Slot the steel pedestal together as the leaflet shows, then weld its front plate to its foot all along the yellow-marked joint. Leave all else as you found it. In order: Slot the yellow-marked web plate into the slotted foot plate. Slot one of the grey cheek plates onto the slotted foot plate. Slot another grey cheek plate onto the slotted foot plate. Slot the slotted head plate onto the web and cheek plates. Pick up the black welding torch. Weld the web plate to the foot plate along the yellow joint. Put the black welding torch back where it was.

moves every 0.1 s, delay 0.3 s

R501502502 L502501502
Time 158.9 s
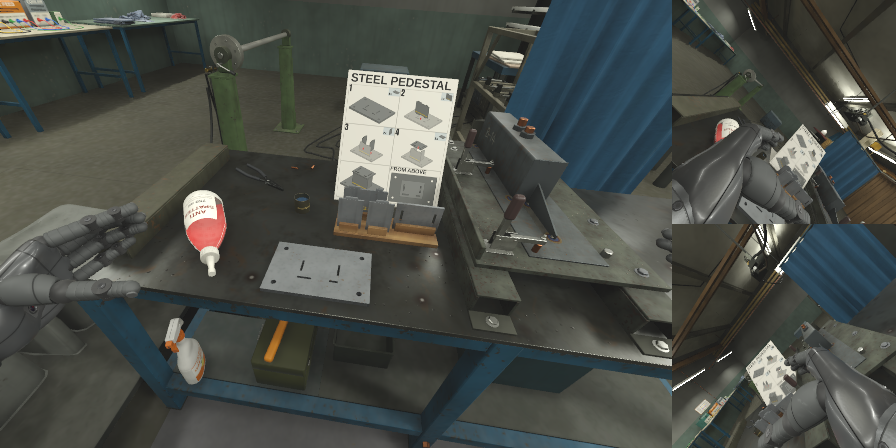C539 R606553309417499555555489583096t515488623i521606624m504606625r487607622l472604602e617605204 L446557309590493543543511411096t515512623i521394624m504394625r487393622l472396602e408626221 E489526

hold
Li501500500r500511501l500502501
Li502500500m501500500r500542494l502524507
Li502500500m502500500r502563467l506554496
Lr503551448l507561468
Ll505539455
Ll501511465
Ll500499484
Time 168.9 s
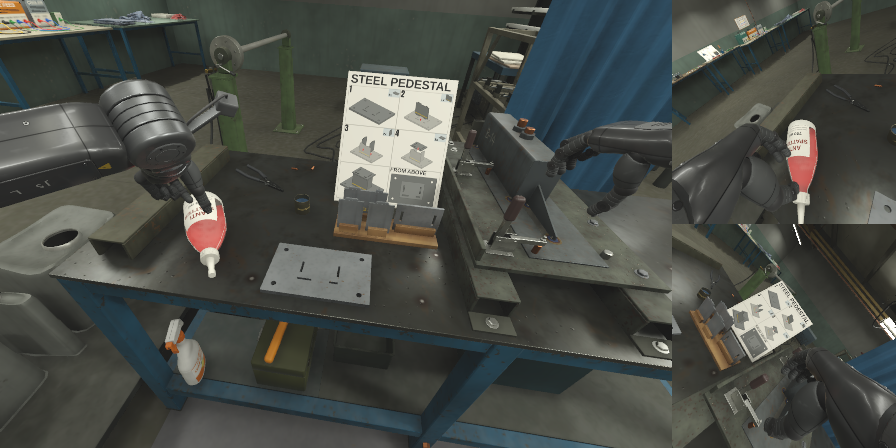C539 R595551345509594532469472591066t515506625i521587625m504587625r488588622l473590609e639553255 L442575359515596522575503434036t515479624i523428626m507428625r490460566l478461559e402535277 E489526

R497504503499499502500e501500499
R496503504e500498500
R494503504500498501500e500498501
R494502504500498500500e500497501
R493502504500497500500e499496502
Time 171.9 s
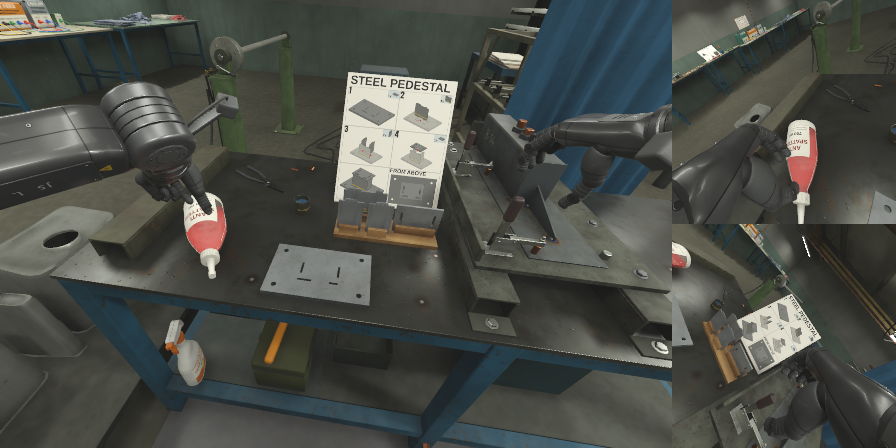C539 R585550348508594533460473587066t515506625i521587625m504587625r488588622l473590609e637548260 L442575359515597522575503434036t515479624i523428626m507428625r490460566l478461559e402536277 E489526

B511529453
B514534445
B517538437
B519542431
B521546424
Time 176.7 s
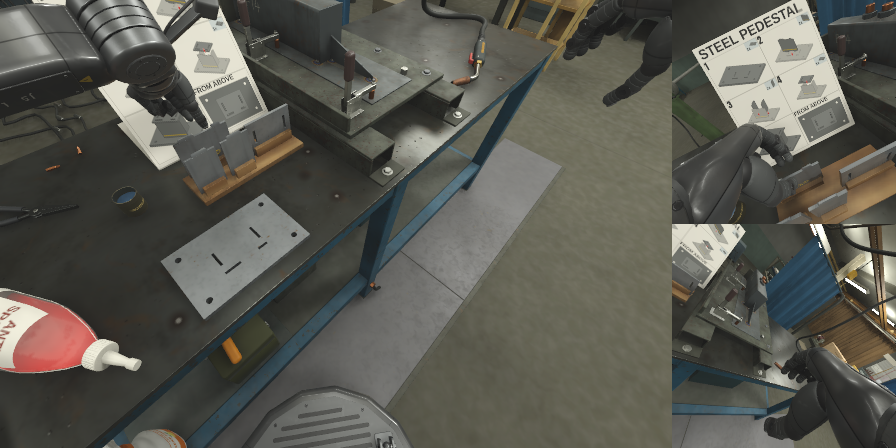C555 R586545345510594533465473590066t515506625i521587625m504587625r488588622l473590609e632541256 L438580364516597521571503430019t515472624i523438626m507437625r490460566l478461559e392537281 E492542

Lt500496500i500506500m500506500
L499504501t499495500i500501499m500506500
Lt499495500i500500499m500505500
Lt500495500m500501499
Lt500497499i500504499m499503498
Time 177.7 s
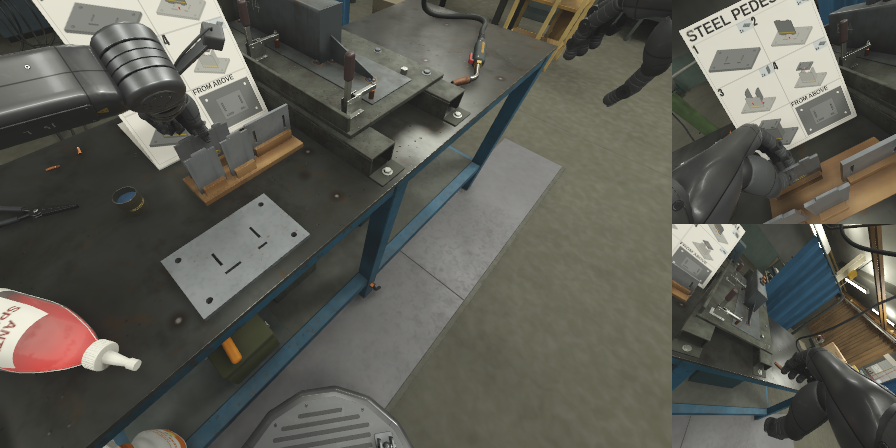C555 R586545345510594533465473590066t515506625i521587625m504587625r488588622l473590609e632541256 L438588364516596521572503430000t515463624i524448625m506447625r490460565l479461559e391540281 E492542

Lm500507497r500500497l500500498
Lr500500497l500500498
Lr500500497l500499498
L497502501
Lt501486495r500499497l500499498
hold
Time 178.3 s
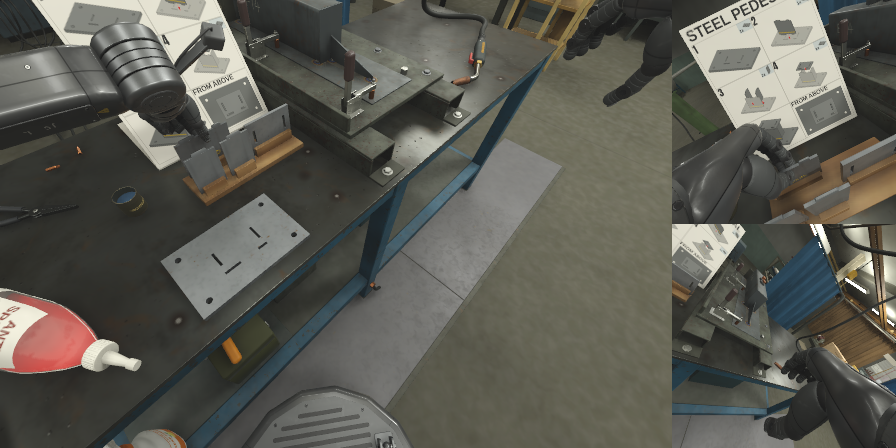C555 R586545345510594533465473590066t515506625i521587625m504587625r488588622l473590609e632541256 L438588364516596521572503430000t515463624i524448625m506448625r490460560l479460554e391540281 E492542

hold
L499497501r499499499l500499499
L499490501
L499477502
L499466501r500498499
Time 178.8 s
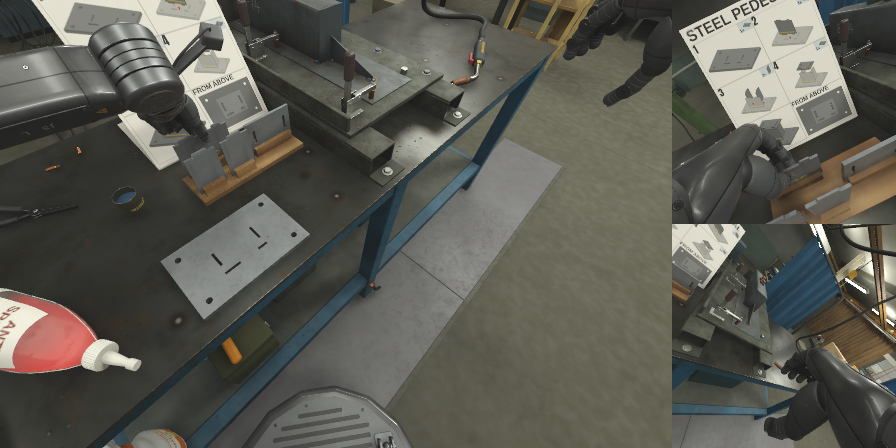C555 R586545345510594533465473590066t515506625i521587625m504587625r488588622l473590609e632541256 L438588364516596521571503430000t515463624i524448625m506448625r491459557l478459552e391540281 E492542

L501455500
L503452497
L508452493
L513457487
L522467479
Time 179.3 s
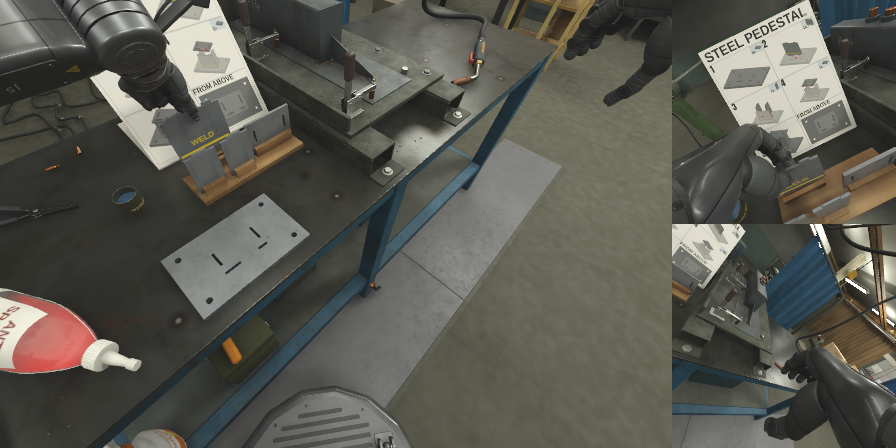C555 R586545345510594533465473590066t515506625i521587625m504587625r488588622l473590609e632541256 L438573364516596521572503430000t515463624i524449625m506448626r490457556l478458551e391535280 E492542

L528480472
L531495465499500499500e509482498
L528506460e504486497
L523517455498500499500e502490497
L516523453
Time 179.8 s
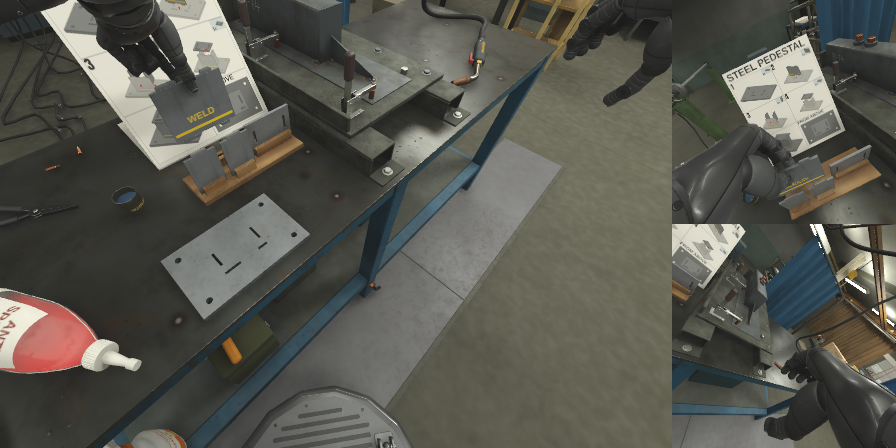C555 R586545345510594533465473590066t515506625i521587625m504587625r488588622l473590609e632541256 L448557354516596521572503430000t515463624i524449625m506448626r490457556l478458551e394526279 E492542

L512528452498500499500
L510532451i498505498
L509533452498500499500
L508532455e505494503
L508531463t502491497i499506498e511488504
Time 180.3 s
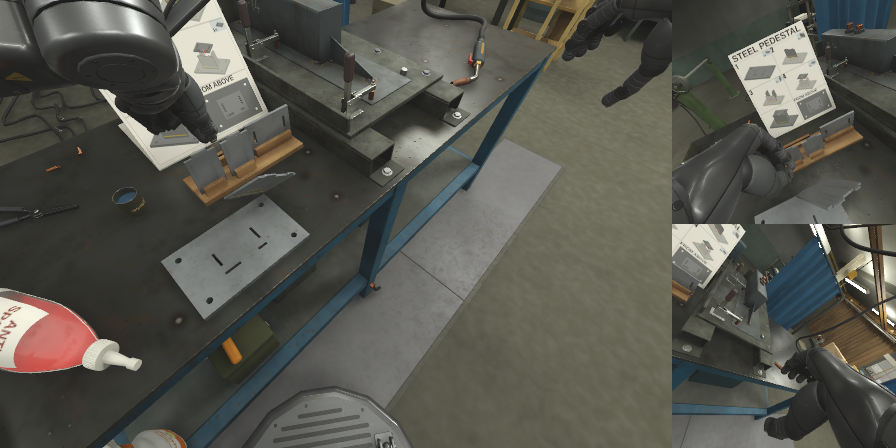C555 R586546346510594533465473590066t515506625i521587625m504587625r488588622l473590609e632541257 L458565332518596520572502430000t515458623i523451624m506451624r490457556l478458551e392525277 E492542

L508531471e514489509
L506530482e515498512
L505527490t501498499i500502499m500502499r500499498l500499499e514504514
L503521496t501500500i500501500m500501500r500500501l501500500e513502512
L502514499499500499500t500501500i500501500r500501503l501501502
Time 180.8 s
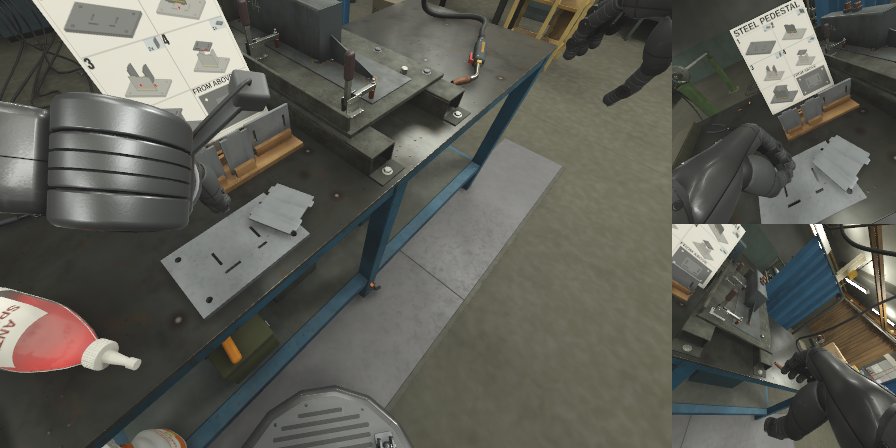C555 R586545345510594533465473590066t515506625i521587625m504587625r488588622l473590609e632541257 L462579312518596520572501430000t515458623i523451625m506451624r490457556l478458551e392525277 E492542

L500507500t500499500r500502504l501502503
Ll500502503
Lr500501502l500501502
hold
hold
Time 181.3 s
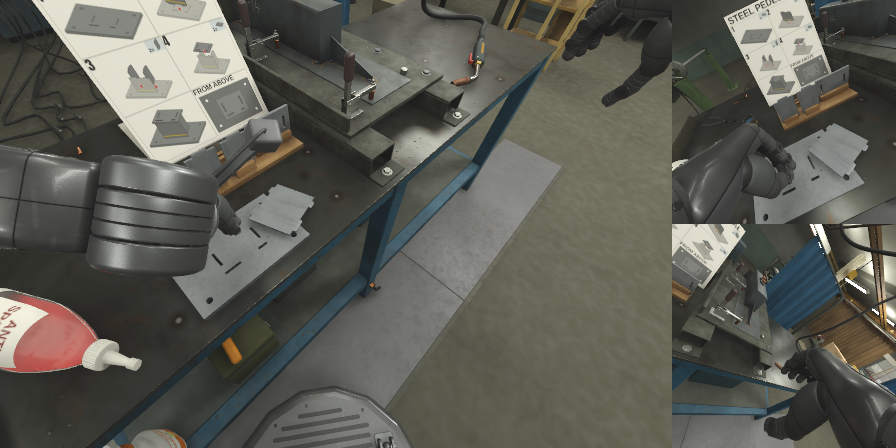C555 R586546346510594533465473590066t515506625i521587625m504587625r488588622l473590609e632541257 L464586310518597519572500430000t515460623i524451625m506451625r490458558l479459553e394528280 E492542

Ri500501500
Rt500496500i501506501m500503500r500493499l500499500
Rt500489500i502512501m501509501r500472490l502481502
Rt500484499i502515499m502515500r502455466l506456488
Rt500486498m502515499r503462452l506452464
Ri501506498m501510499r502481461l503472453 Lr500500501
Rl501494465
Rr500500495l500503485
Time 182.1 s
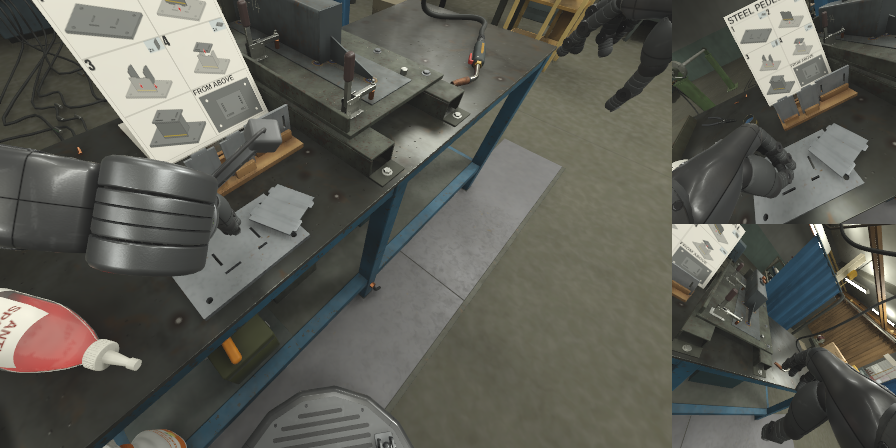C555 R586546346510594533465473590087t515496625i523600626m505596626r488558609l475567610e632541257 L464586310518597518572500430000t515460624i524451625m506451625r490459560l478460554e394528280 E492542

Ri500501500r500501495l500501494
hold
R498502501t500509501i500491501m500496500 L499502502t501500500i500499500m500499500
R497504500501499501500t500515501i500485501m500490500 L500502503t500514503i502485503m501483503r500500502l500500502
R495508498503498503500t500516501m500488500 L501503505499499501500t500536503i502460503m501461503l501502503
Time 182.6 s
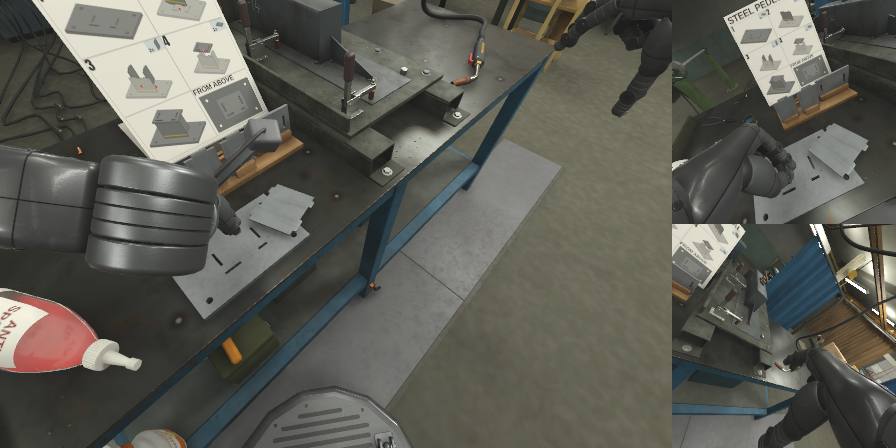C555 R586546346510594533465473590096t515488623i524606624m506606625r490540569l479540561e632541257 L464586310518597518572500430000t515460624i524451625m506451625r490459561l478460554e394528280 E492542

R492514495505496505500t500514500i500489500m500488500 L502504507498498502500t500545500i500456501m500452500r500499503l501501503
R488520492507494507500t500514500i500487500m500488500 L504505510497496502500t500535497i499464497r500500502l501501503
R485526489509492510500t500514500i500487500m500488500 L505506513496495503500i498481496m499481497r500500502l500500502e525484512
R482529488510491511500t500512500i500488500m500488500 L507507516496494504500i499491498e531479513
R482530487511490512500t500503500i500495500m500488500 L508507519495493505500r500501501e536483515
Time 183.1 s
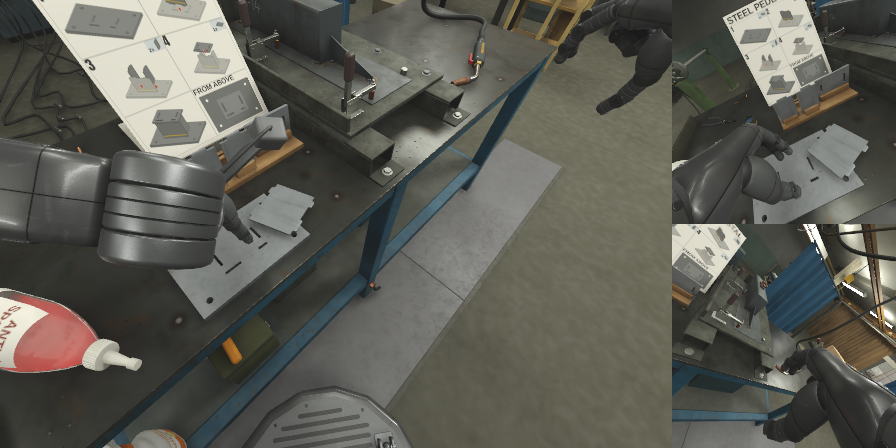C555 R584548345506593536464468588072t515505624i524590625m506593625r490540566l478539559e633544254 L464587312517597518572500431060t515491627i526416629m507415628r490459563l479461557e395528282 E492542

R481532487511490512500t500502500i500495500m500494500 L510508521494492505500t500501500e536495518
R481532488511490513500t500502500i500497500m500495500 L510508522494492505500r500501501e532503518
R479532488511490513500m500497500 L510508521494493505500e533505517
R478532487511490513500t501506499i500497499m500496499r500500499 L509510520494493505500
R477532487511490513500t500499500i500499500m501500500 L508510519495493504500
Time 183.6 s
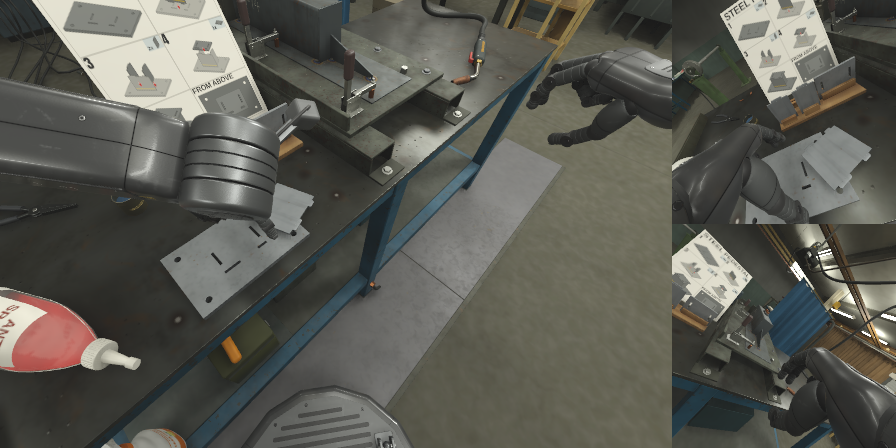C555 R576560338483585550459448575042t515519624i524575625m506575625r490540566l478539559e635559239 L468589318509599511579500439096t515509624i524397625m506396625r490459565l479461559e406524287 E492542

R481531488511491513500t500505500i500497500m500497500 L508509519496493504500
R483533488511492512500t500498501i500502501m500501501e472569468 L507509517496494504500
R482533489512492512500i500501500e452597472 L507510515496495504500
R477532489512490512500m500501500e433608477 L506509514496495503500
R477532489512489513500e424595481 L505510513497495502500
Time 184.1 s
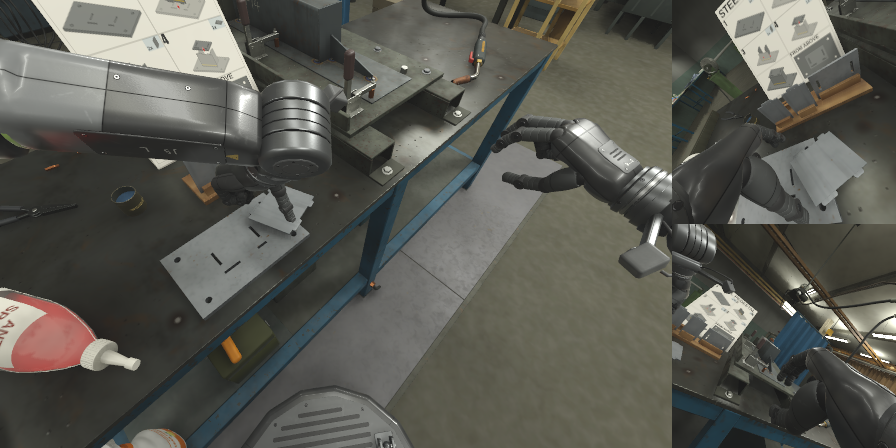C555 R566575332457568560461427556035t515522624i524571625m506572625r490540566l478539559e633571226 L472592327500600503586501449096t515509624i524397625m506396625r490460566l479461559e418528294 E492542

R478532488512489512500 L504511513497495502500
R480532488512490512500 L505511512497496503500
R480533488512490512500 L505509513497496503500
R481535488511490512500 L505508511497496503500
R481534489511490512500 L504508510498496502500
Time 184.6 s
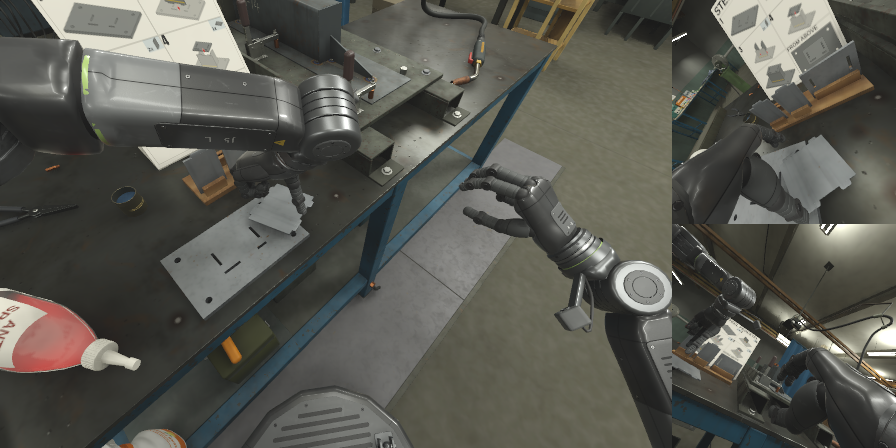C555 R557589326436545563472411535036t515521625i524572625m506572625r490540566l478539559e606612219 L475597333495600496590503457096t515509624i524397625m506396625r490460566l479461559e428532297 E492542

R481534489511490512500 L503507508498497501500
R481532489511490511500e470510503 L502506507498498501500
R483529491509491510500e480506504 L501504505
R487524493507493508500 L501503503
R491517495505495505500
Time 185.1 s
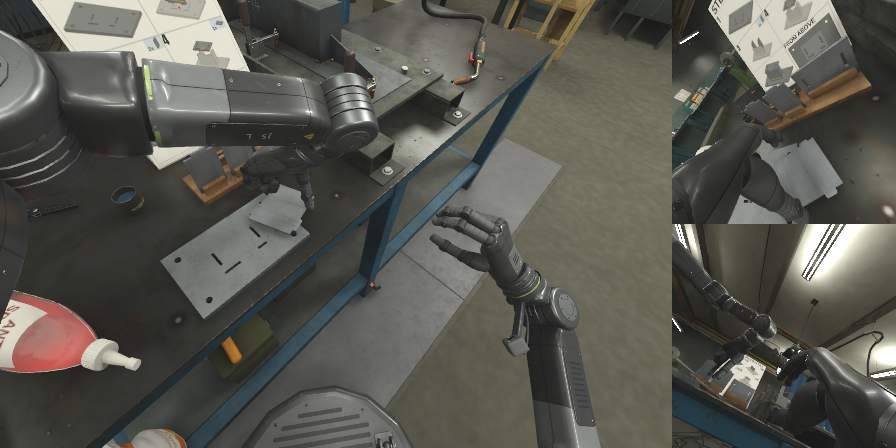C555 R547603319420517557488402512036t515521625i524572625m506572625r490540566l478539559e578628218 L478600338491599491593505462096t515509624i524397625m506396625r490460566l479461559e436536299 E492542

R494510497503497503500
hold
R498503501
R499502501
hold
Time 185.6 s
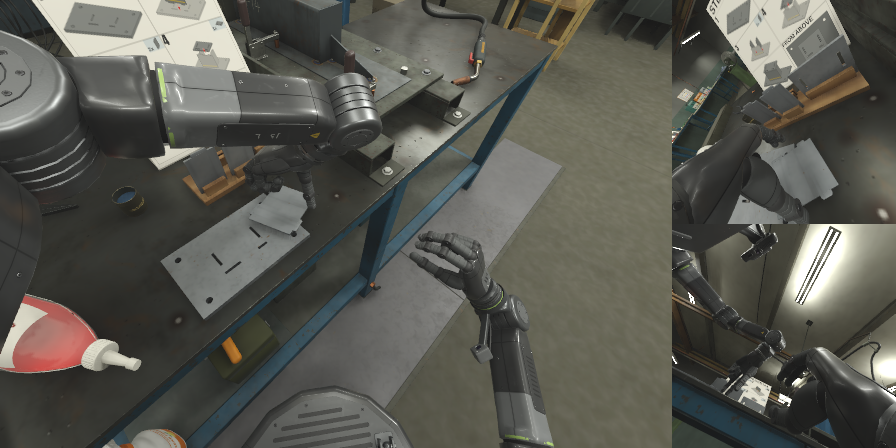C555 R541612315413500550500400500036t515521625i524572625m506572625r490540566l478539559e570630222 L478601339490599490593505463096t515509624i524397625m506396625r490460566l479461559e438537299 E492542

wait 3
R498501500
hold
hold
R498502501
hold
L499502501
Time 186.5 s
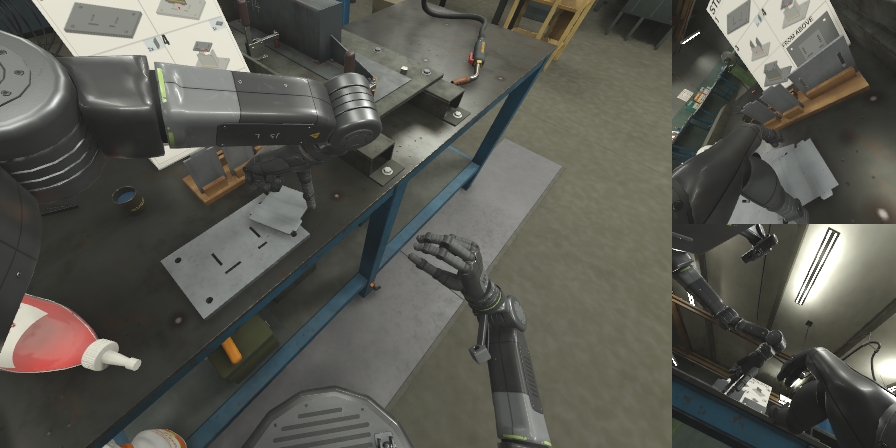C555 R541613315413500549500400500036t515521625i524572625m506572625r490540566l478539559e569630222 L478601339490599490593505463096t515509624i524397625m506396625r490460566l479461559e438536299 E492542

L499504501
L499508501
L498512501
L498516500
L499515500
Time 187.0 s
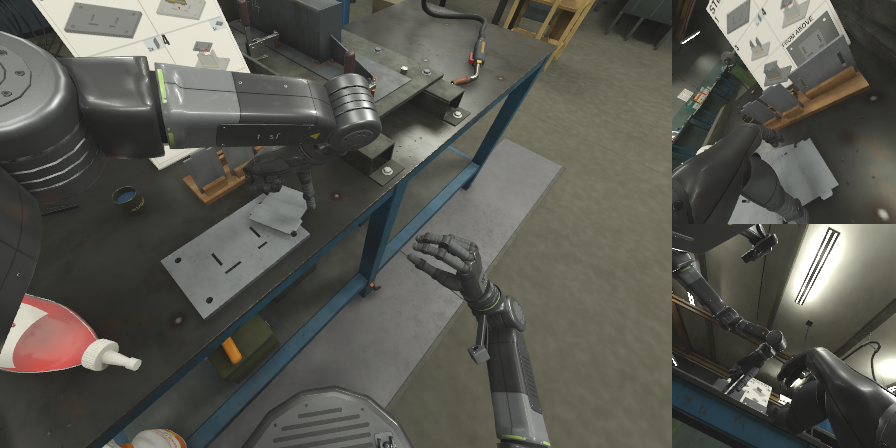C555 R541613315413500549500400500036t515521625i524572625m506572625r490540566l478539559e569631222 L478601339490599490593505463096t515509624i524397625m506396625r490460566l479461559e438537299 E492542

L499512500e505508502
L499508501
L499506501
hold
hold
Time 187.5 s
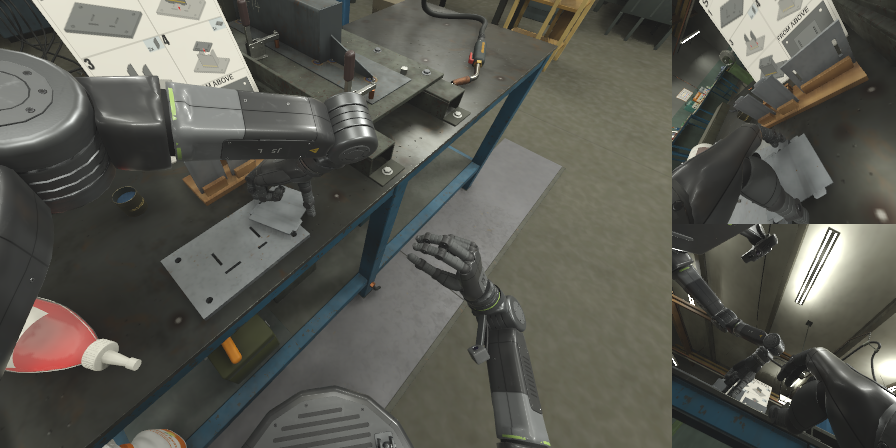C555 R541613315413500549500400500036t515521625i524572625m506572625r490540566l478539559e569631222 L478607339490599490593505463096t515509624i524397625m506396625r490460566l479461559e438540300 E492542

hold
L499502501
L499503501
hold
L499503501
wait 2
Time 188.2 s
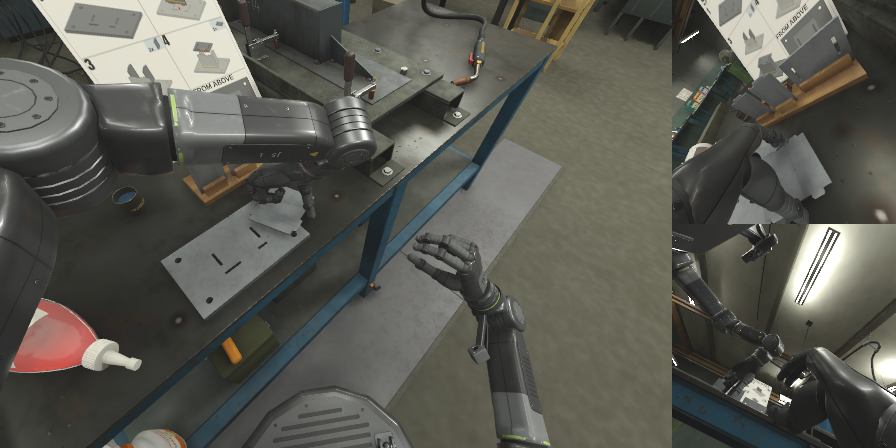C555 R541613315413500549500400500036t515521625i524572625m506572625r490540566l478539559e569631222 L478608339490599490593505463096t515509624i524397625m506396625r490460566l479461559e437542300 E492542

Lt500494500i500504500m500505500
hold
Lt500495500i500505500m500505500
Lt500497500i500505500m500505500
Lt500495501i500503501m500503500
L500502501t500490501i500506501m500505500r500500497l500499498
Lt500499500i500504500m500502500r499500500l500500501
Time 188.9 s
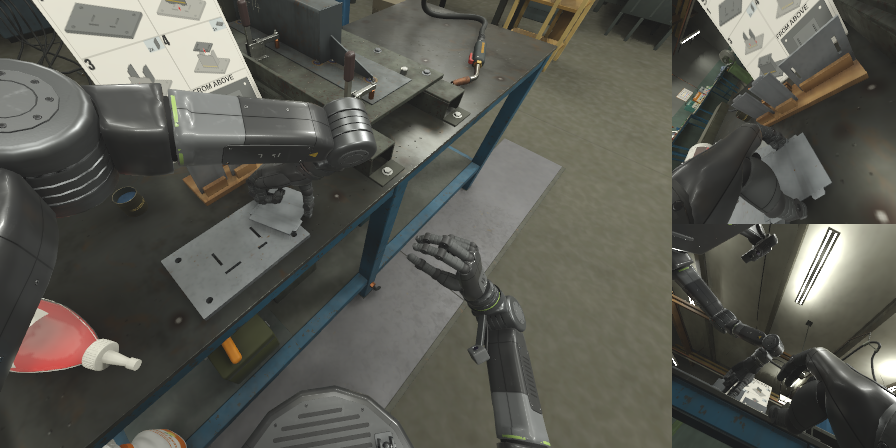C555 R541613315413500549500400500036t515521625i524572625m506572625r490540566l478539559e569631222 L478608339490599490593506463087t515503624i524401625m506401625r490460566l479461559e438542300 E492542

Lt500501500i500503500m501500500r500500501l500500501
L499502501t500498500i500500501m500502500
Lt500492501i500502501m500504500r500500498l500499498
Lt500493501r500500497l501500497
Li500504500l501500497
Lm500504500r500500497l501499498
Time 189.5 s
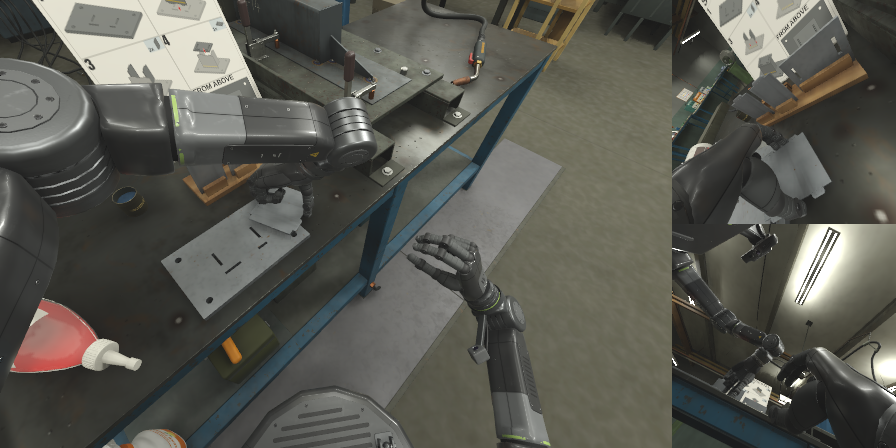C555 R541613315413500549500400500036t515521625i524572625m506572625r490540566l478539559e569631222 L478608339490599490593506463083t515501625i524403625m506403625r490460566l478461560e438542300 E492542

L500502502499502500500t500494500r500500497l500500498
L502503502499505500500l500500498
L504503503499509499500m500504500r500499498l500500498e505485498
L505503503499512498500r500499498l500499498e505483498
L505503503499514498500t500496500i500502500m500503500e503485498
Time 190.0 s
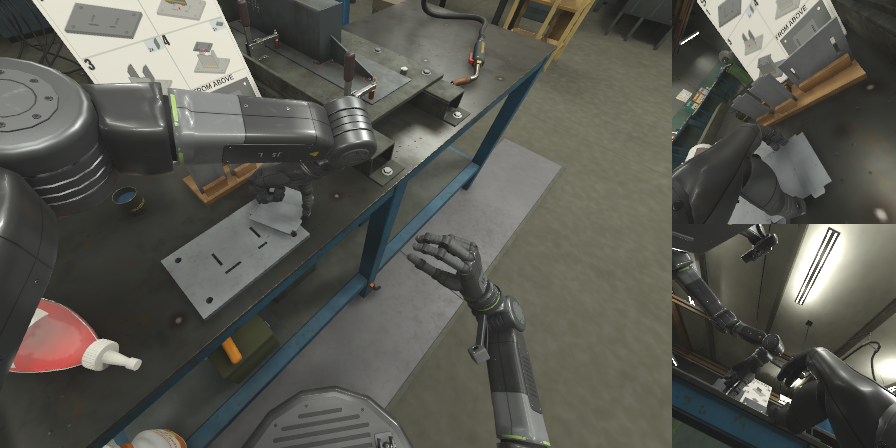C555 R541613315413500549500400500036t515521625i524572625m506572625r490540566l478539559e569631222 L478608339490599490592505462080t515499625i524404625m506404625r490460561l479460555e438542300 E492542

L506503503499514498500t500498500i500501500
L506504504499514497500t500499500m501502500r500500501l500500501
L506504504500513497500r500500502l500501502
L507505504501512496500t500499500r500500503l500501503
L507505504502509496500t500499500m500501500
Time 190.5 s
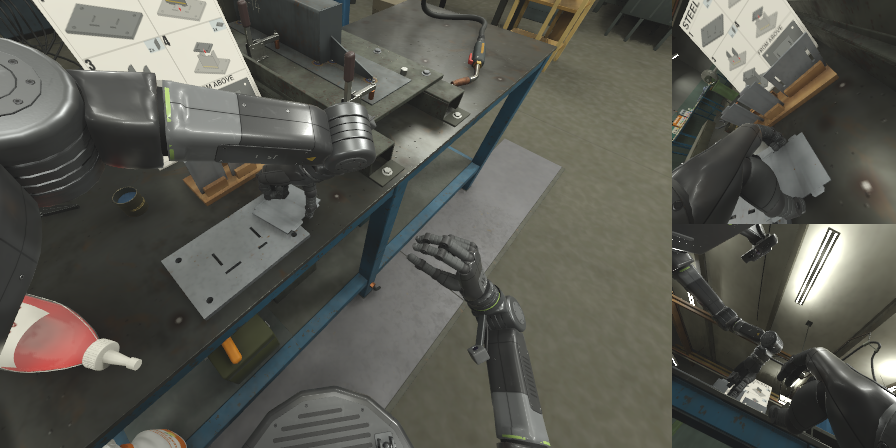C555 R541613315413500549500400500036t515521625i524572625m506572625r490540566l478539559e569631222 L481608340490599490583503444080t515499624i524404625m506405625r490459559l479460553e437538300 E492542

L508505504503506495500i500500501r500500502l501500502e498501500
L508506504505504494500m500501501r500500502e497502500
L508506504505502494500t501499501e501504501
L509505505504501495500i500501500l500500501e506500501
L511503506e512500501
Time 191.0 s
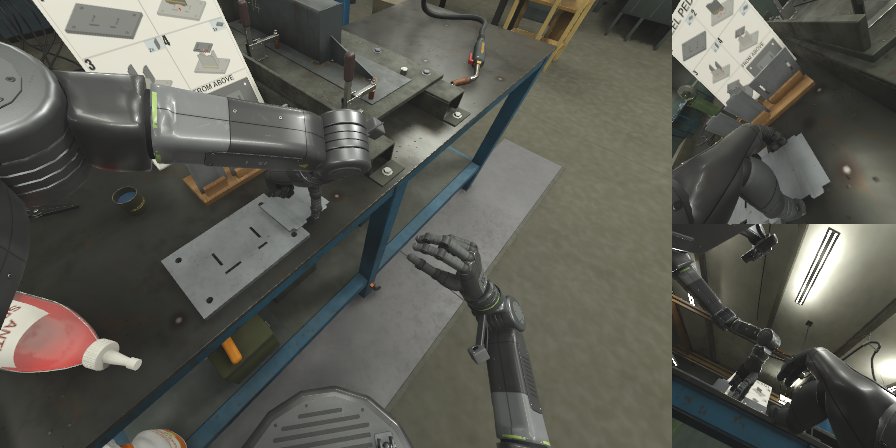C555 R541613315413500549500400500036t515521625i524572625m506572625r490540566l478539559e569631222 L484609341495600495573500431082t515501624i524403626m506404625r490459563l479461557e435537299 E492542

R500501501 L513504507501501499500t501494500i500503500m500504500e515501501
L514504507t501490500i500504500m500506500r499500498l500500498e517505502
L513503506500500499500r499500497e515506502
L513503505t501492501l501499498e515507502
L513503504t501495501i500503501m501505501r500500497l501499498e515506501
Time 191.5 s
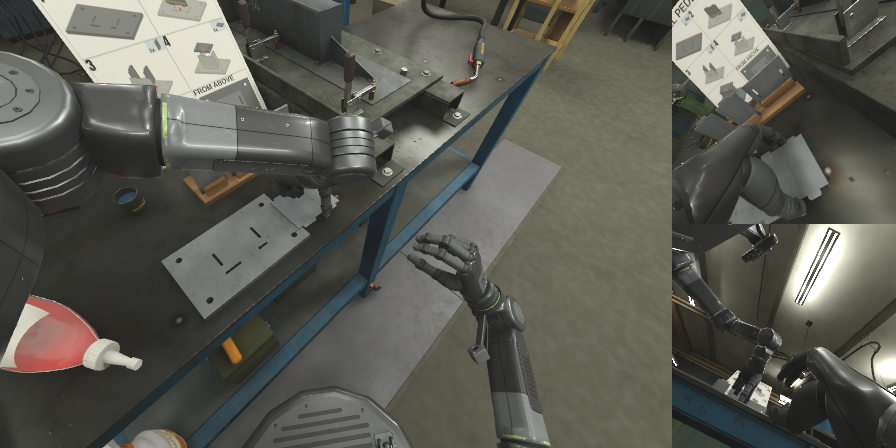C555 R541613315413500549500400500036t515521625i524572625m506572625r490540566l478539559e569631222 L490610344499600500571501430082t515500624i524403626m506403625r490459564l479461558e436540300 E492542

L514503502r500499498l500499498e516507501
L514504500t501498500i500502500l500500499e516508501
L513504499t501499500m500503500r500500501l500500501e515508501
L511504499i500501500r500500502l501501502e514507500
L508504499t501499500r500501503e511507500
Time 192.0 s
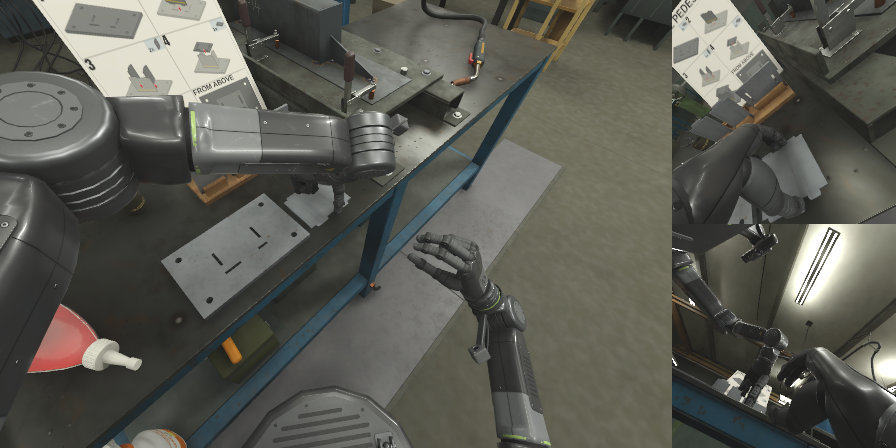C555 R541613315413500549500400500036t515521625i524572625m506572625r490540566l478539559e569631222 L496610346500600500571501430078t515498625i524404626m506405625r490459560l479459554e441544301 E492542

L505504499m500502500l500501502e509505500
L502504500r500500502
hold
Lr500500501l501500501
Li500501500
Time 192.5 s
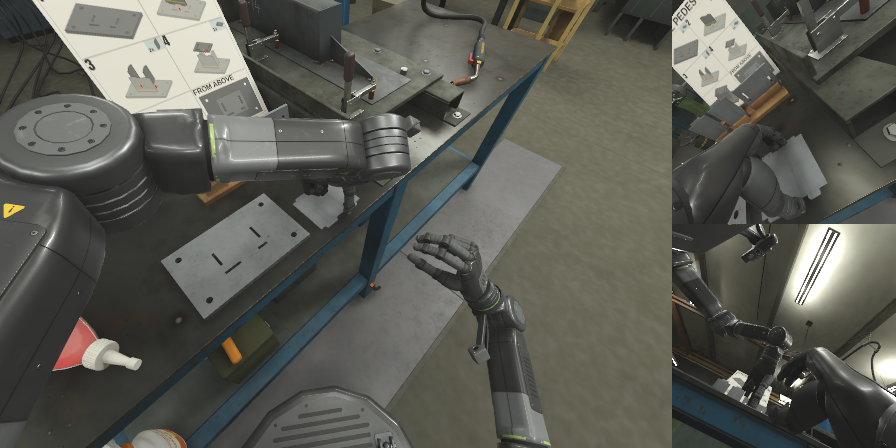C555 R541613315413500549500400500036t515521625i524572625m506572625r490540566l478539559e569631222 L500610345500600501571501430079t515498624i524404625m506404625r490460563l478461557e444549301 E492542

Lt501500500r500500501
L501503499
L502503498e506504500
L505503495e507507500
L507503493t500499500e509508500
L509503491l500500501
L509503491
L510503491
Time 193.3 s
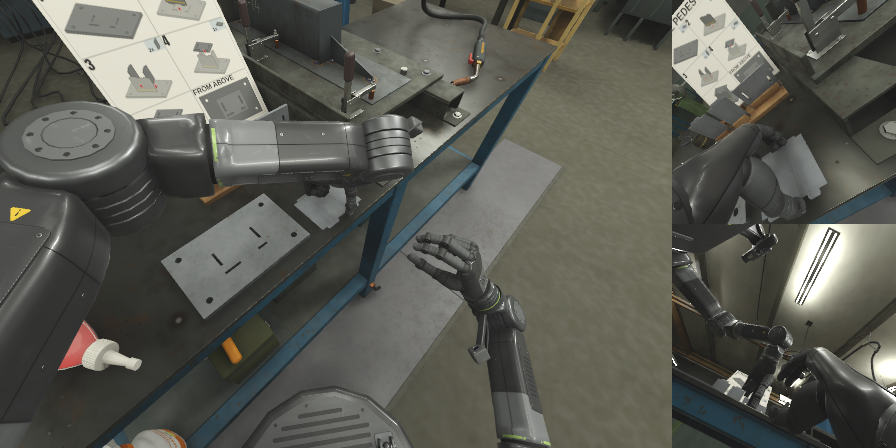C555 R541613315413500549500400500036t515521625i524572625m506572625r490540566l478539559e569631222 L501610344500600500571501430080t516499624i524403625m506404625r490459564l479461558e444551301 E492542

L510503491
L510503490
L509503490
L509502491
L508502492
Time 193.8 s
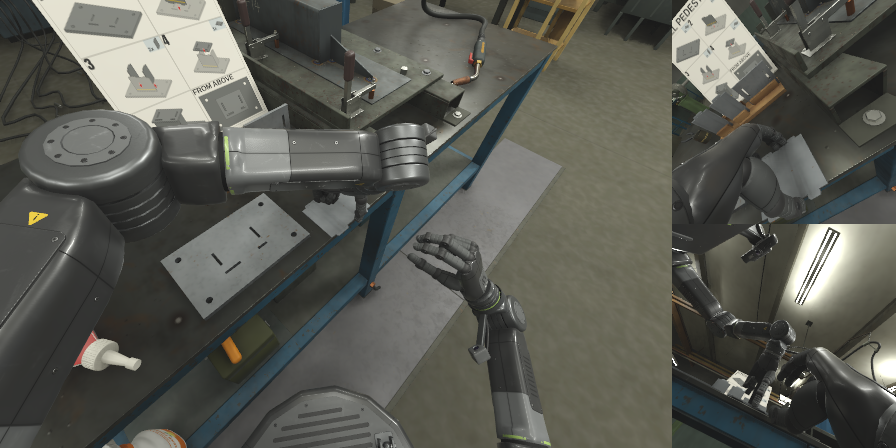C555 R541613315413500549500400500036t515521625i524572625m506572625r490540566l478539559e569631222 L506610340500600501571501430080t515499624i524403625m506404625r490459564l479461559e447552301 E492542

L506502494
L503503496
hold
hold
hold
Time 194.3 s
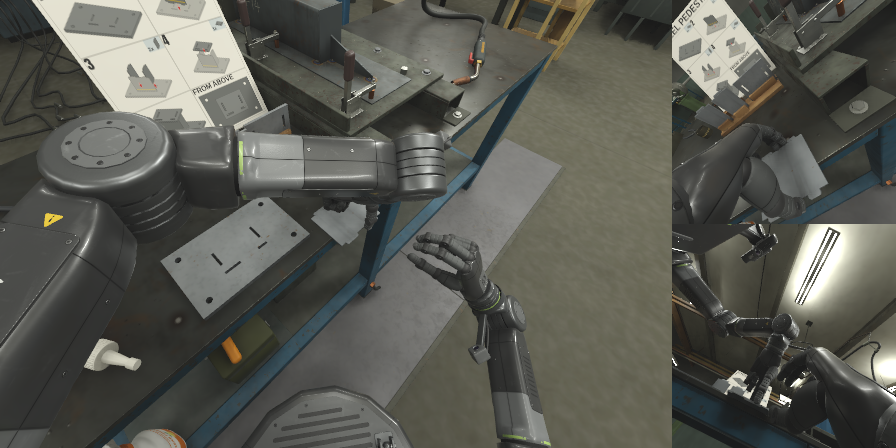C555 R541613315413500549500400500036t515521625i524572625m506572625r490540566l478539559e569631222 L510609335500600500571500430080t516499624i524403625m506404625r490459564l479461559e450552301 E492542

Lm500502500
Li500501500m500501500
Lt500501500i500499500m500499500
Lt500502500i500498500
Lt500503500i500498500m500498500
L499502501t500503500i500498500m500497500
Lt500507500i500495500m500494500
Lt500509500m500490501r500500501
Lm500490501l500500501
L499502501m500493500
hold
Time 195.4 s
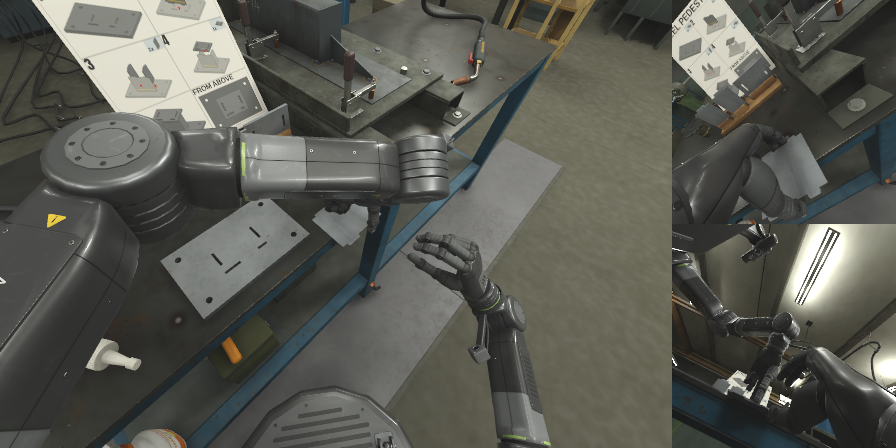C555 R541613315413500549500400500036t515521625i524572625m506572625r490540566l478539559e569631222 L511610335500600500571500430089t515503624i524399625m506401625r490459564l479461559e451553301 E492542

Lr500501501
Lm500501500
L499501501
Lm500502501
Lm500502501
Lm500503500
L499501501m500504500
L499500501
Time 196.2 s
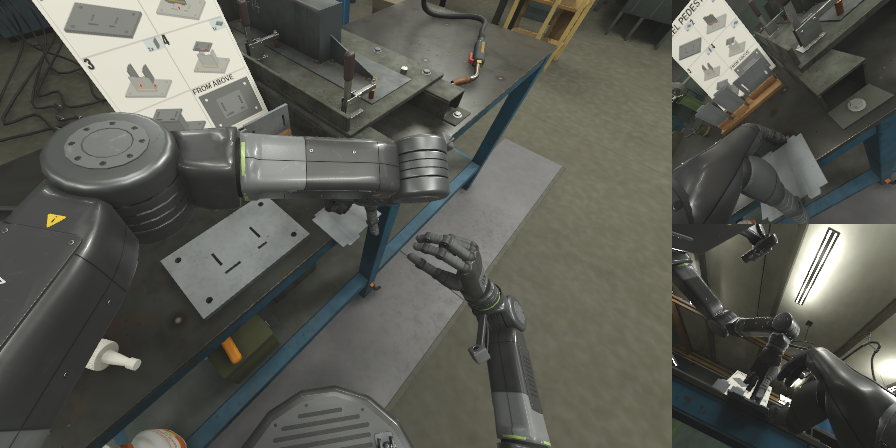C555 R541613315413500549500400500036t515521625i524572625m506572625r490540566l478539559e569631222 L511610335500600500571500430096t515510623i524396625m506392625r490460566l478461560e451553301 E492542

L499494501m500501500
L499487501m500501500
L499478501
L500474501
L500478501
L499485501
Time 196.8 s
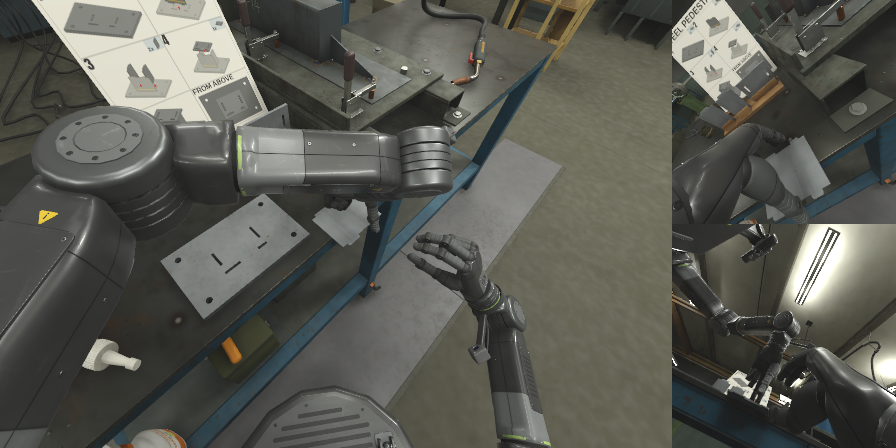C555 R541613315413500549500400500036t515521625i524572625m506572625r490540566l478539559e569631222 L511606335500600500571500430096t515510623i524396625m506396625r490460566l478461560e450551301 E492542

L499493501
hold
hold
hold
L496498502t500493501i500505500m500505500
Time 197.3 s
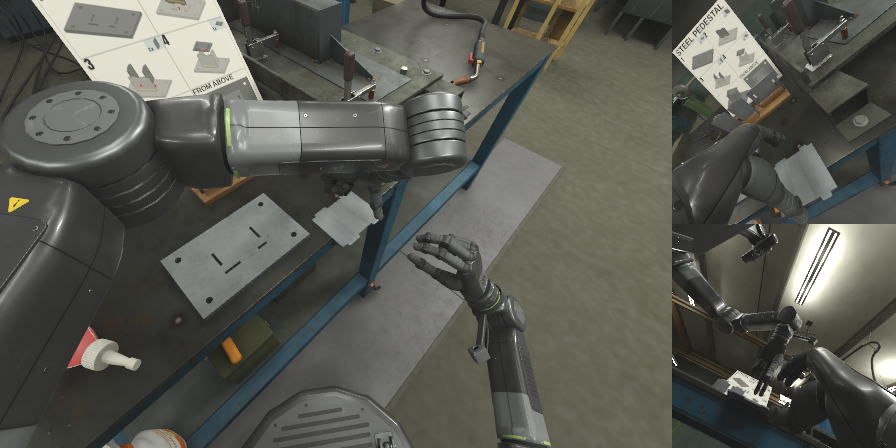C555 R541613315413500549500400500036t515521625i524572625m506572625r490540566l478539559e569630222 L511597335500600500571500430096t515510623i524396625m506396625r490460566l478461560e450546300 E492542

L493492504499500501500t500487501i500511500m500511500
R498501501 L486481508t500487501i500511500m500512500e499478498
R496502502 L481472510498500502500i500511500m500512500e495469496
R494502503 L476463513498500502500i500512500m500512500e492465495
R492502504 L472461515497500502500t499498498i500512500m500512500e490460492
R490501505 L468464517497500503500t499493499i500511500m500512500
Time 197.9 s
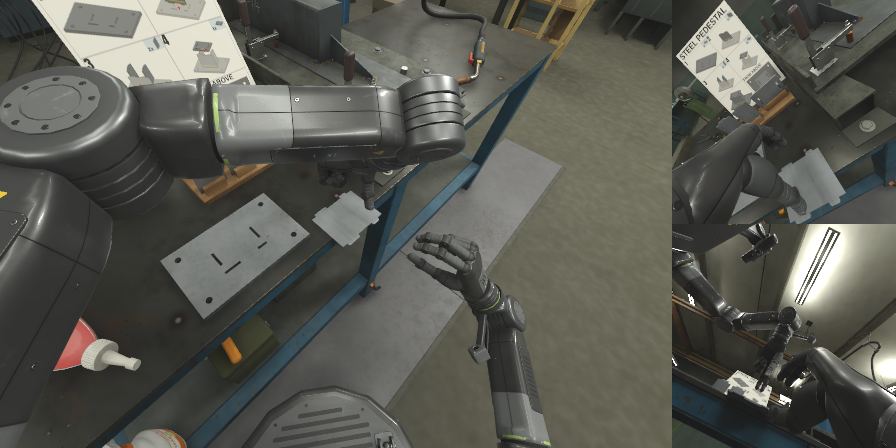C555 R540613315413500549500400500036t515521625i524572625m506572625r490540566l478539559e569631222 L507592336499600499571500430074t516497627i524408625m506407625r490460566l478461560e449543300 E492542

R487500506 L463471519496500503500t500489500m500511500
R485501507 L459482521496500504500t500489500i500505500m500505500e487475492
R483502507 L454490524496500504500t500494500i500501500m500501500e487469489
R483502507 L452496526496500505500i500504499m500503499r500500499l501500499e488475490
R484501507 L450497526495500505500i500503500m500502500r500499500l501500500
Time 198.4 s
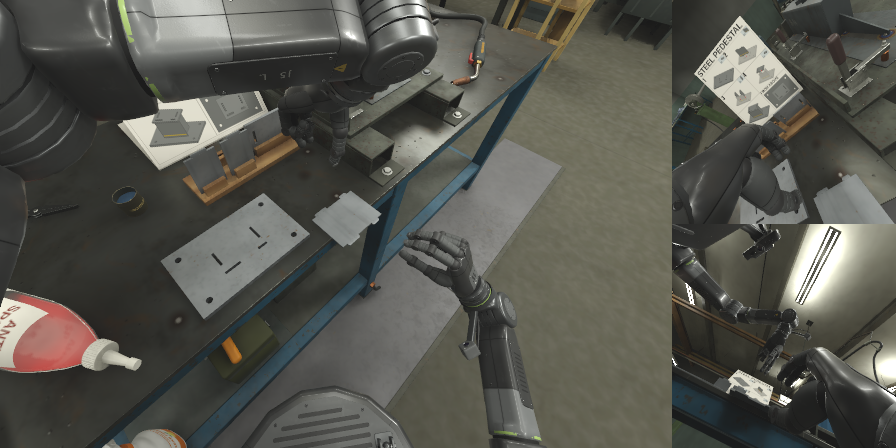C555 R536613317413500549500400500036t515521625i524572625m506572625r490540566l478539559e567631223 L493575344494600494571500430047t515488624i524424626m506426625r490460566l478461560e440528298 E492542

R485502507 L450500526495500505500t500496500i500502500
R486501507 L451499526495500504500t500497500
R488502506 L454500524496500504500t500492499i500503499m500503499r500500498l500500498
R490502505 L460499521497500504500t500499500i500501500m501500500r500501500l500501500
R493502503 L471500515498500503500t500499500i500499500m500499500l500500501
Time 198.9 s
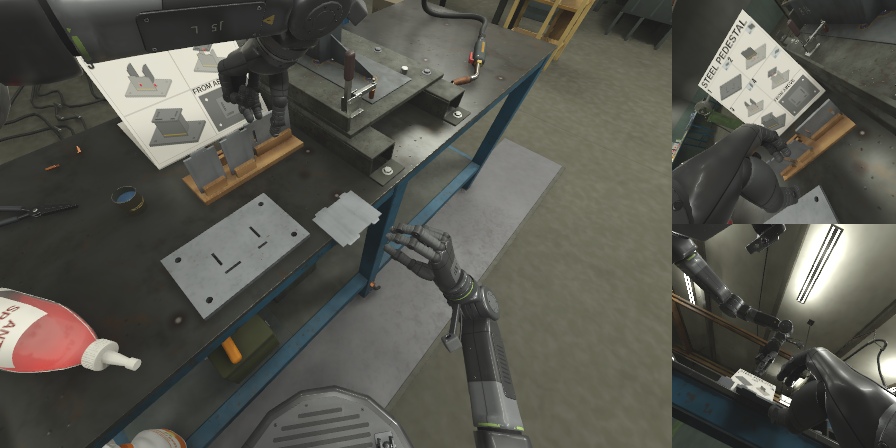C555 R529612320413500549500400500036t515521625i524572625m506572625r490540566l478539559e564632225 L469572355486598486571500430039t515482624i524428625m506428625r490459566l479461560e432522295 E492542

R495501502 L482501510499500502500r500500501l500500501
L491502505i500499500
L496502503
hold
hold
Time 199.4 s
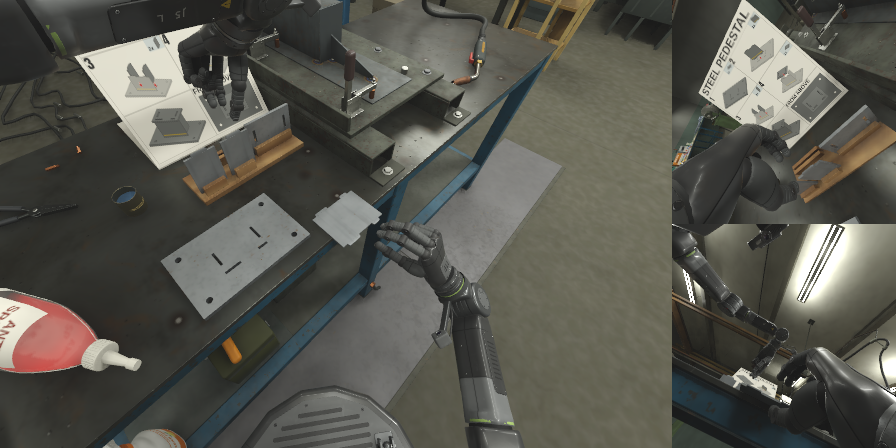C555 R525613321413500549500400500036t515521625i524572625m506572625r490540566l478539559e561632227 L455571362482597482571500430036t515479624i524428625m506428625r490460566l479461560e428523294 E492542

R496501503
R492501505
R486501509
R482502511
R481502511
R484502510
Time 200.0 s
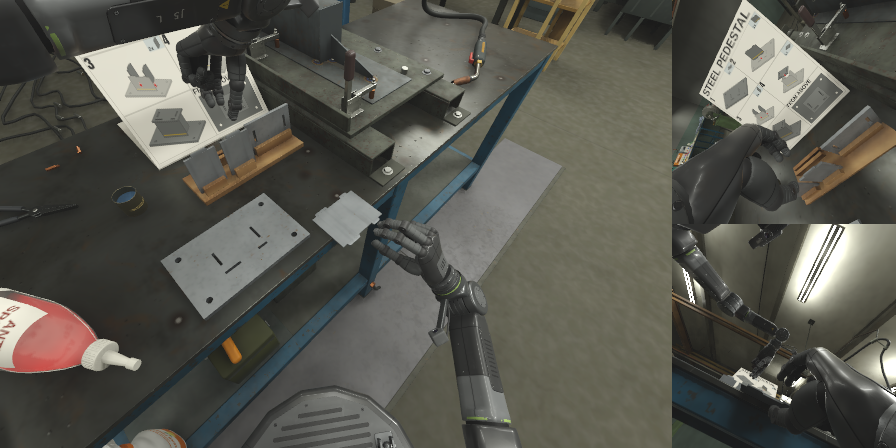C555 R523612322413500549500400500036t515521625i524572625m506572625r490540566l478539559e561632228 L454572362481597482571501430036t515479624i524428625m506427625r490460566l479461560e428524294 E492542

R487502508
R489502507
R492501505
R495501504e503499497
Re504499495
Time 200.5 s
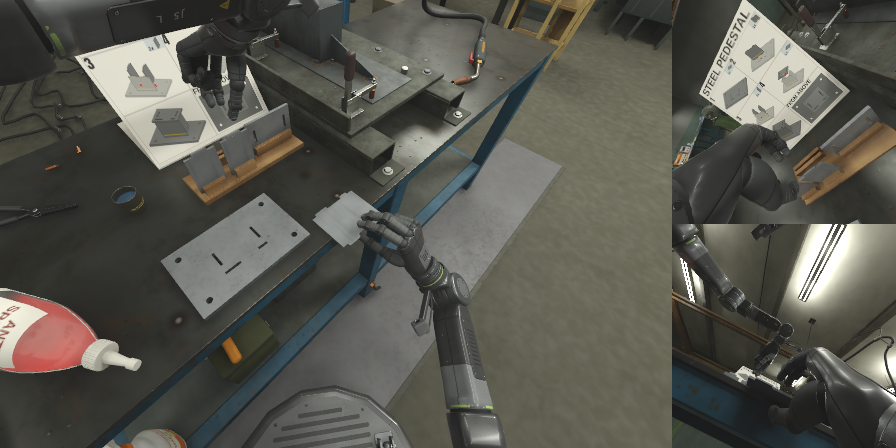C555 R516613327413500549500400500036t515521625i524572625m506572625r490540566l478539559e556633232 L454572362482597482571501430036t515479624i524428625m506427625r490460566l479461560e428524294 E492542

hold
hold
Rt500504500i500498500m500497500
Rt500506500i500496500m500495500
Rt500506500i500496500m500495500
R499502501t500505500i500496500m500495500
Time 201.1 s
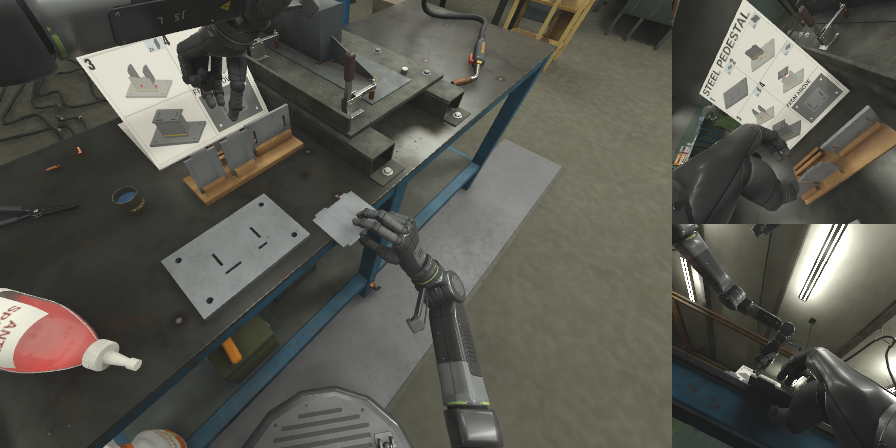C555 R515613328413500549500400500036t515521625i524572625m506572625r490540566l478539559e556633233 L454572362481597482571501430036t515479624i524428625m506427625r490460566l479461560e428524295 E492542

Rt500505500i500496500m500495500
Rt500505500i500496500m500495500
Rt499505500i500496500m500495500
Rt499505500i500496500m500495500
Rt500505500i500496500m500495500
